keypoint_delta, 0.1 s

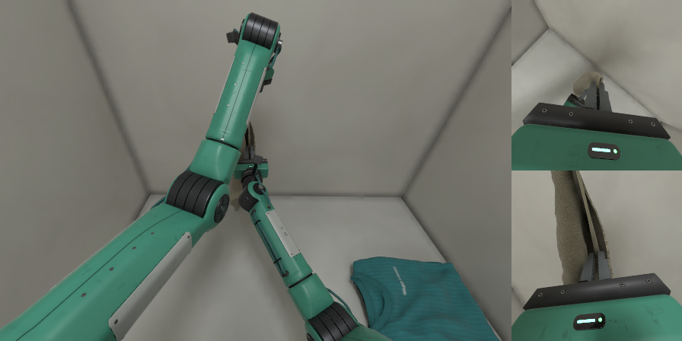R -24 427 668, -8 -16 98, 100 1 8, 7. L -32 242 654, -19 85 49, 88 -7 48, 3. Base. Head 0 38. Camera 1664, 0 62 79, 100 0 0

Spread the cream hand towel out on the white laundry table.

R500500500495500499504500500 L500500500496500498504499502 B500500500 E500500
